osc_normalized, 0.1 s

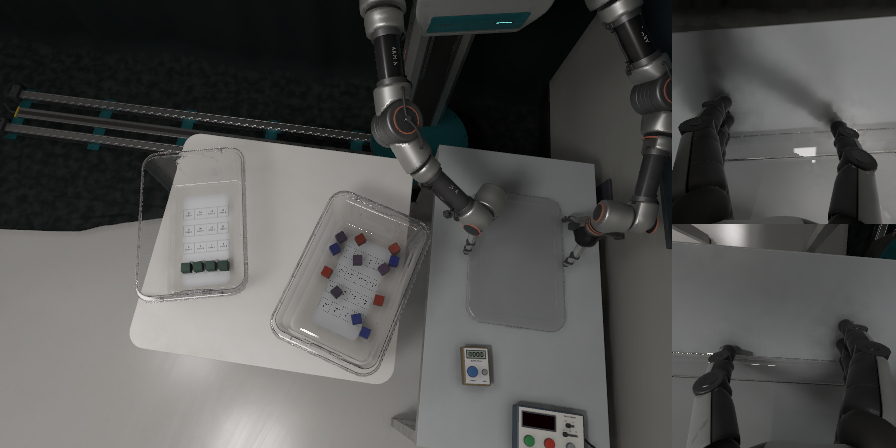R 574 -1 667, 0 -1 -100, -100 6 -1, 120, tips 0 -68 148, 23 69 148, 0 69 148, -23 75 146. L 638 319 668, 1 1 -100, 94 -34 0, 116, tips 0 66 148, 23 -67 149, 0 -67 149, -23 -74 146. Base. Camera 1012 -434 2010, -34 2 -94, 6 100 0

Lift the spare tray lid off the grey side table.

[0.000, 0.000, 0.000, 0.032, -0.012, 0.005, -0.66, 0.000, 0.000, 0.000, 0.000, 0.000, 0.000, 0.000, 0.000, 0.000, 0.000, 0.000, 0.000, 0.004, 0.000, 0.000, -0.022, 0.005, 0.003, -0.80, 0.000, 0.013, -0.007, 0.000, -0.013, -0.011, 0.000, -0.011, -0.002, 0.000, -0.006, 0.000, 0.000, 0.000, 0.000]
